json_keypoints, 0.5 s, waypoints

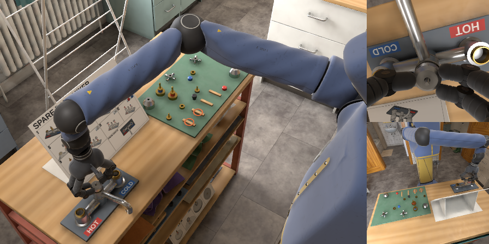R 771 227 107, -3 -3 -100, 38 92 -4, 26, tips 0 -27 159, 15 22 160, -15 22 160. Base. Camera 175 694 1192, 33 -58 -74, -88 -48 -1
{"arm": {"points": [774.7, 230.4, 227.2, 762.2, 205.6, 108.2, 779.9, 248.2, 106.4], "thumb": [0.0, -26.6, 158.9], "index": [15.2, 22.4, 160.2], "middle": [-15.2, 21.7, 160.4]}, "base": [0.0, 0.0, 0.000]}

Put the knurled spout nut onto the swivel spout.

{"arm": {"points": [775.4, 224.9, 226.9, 754.9, 222.5, 107.7, 785.5, 229.1, 106.4], "thumb": [0.0, -9.9, 149.9], "index": [15.2, 6.4, 151.2], "middle": [-15.2, 7.1, 152.3]}}
